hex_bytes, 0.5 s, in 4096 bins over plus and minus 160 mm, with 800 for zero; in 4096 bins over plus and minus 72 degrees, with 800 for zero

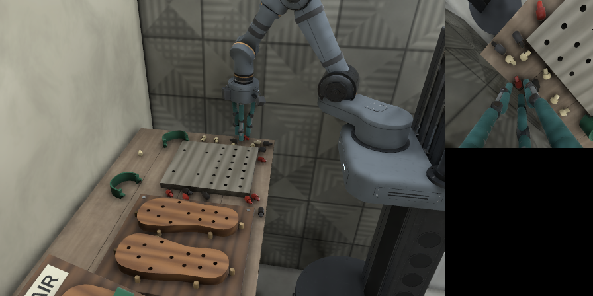R 68 642 1106, 0 100 0, -20 0 -98, 30. Camera 648, 0 54 84, 100 0 0

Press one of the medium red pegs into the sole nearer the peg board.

7FB7FF81A800800800DDC
